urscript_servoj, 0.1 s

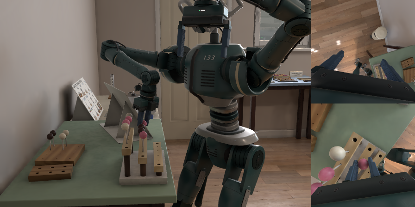R joints 107 38 -115 139 -93 84 0, 284 -170 175, 5 -23 -97, -99 -16 -1, 29. L joints 152 50 -124 84 -65 103 -129, 451 352 508, 20 8 -98, 42 -91 1, 110. Torso joints 438. Base. Camera 1102 1010 567, -59 -78 -21, -80 60 -2
servoj([1.8665, 0.6593, -2.0104, 2.4287, -1.6187, 1.4622, -0.0039]) # right
rq_move(188) # right
servoj([2.6471, 0.8693, -2.1592, 1.4683, -1.1355, 1.7938, -2.2455]) # left
rq_move(0) # left
set_torso([0.438])
set_base([0.000, 0.000, 0.0000])

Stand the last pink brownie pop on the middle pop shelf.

servoj([1.8534, 0.6575, -2.0225, 2.4258, -1.6396, 1.4544, -0.0008]) # right
rq_move(191) # right
servoj([2.6461, 0.8674, -2.1591, 1.4665, -1.1350, 1.7937, -2.2459]) # left
set_base([0.000, 0.000, -0.0001])
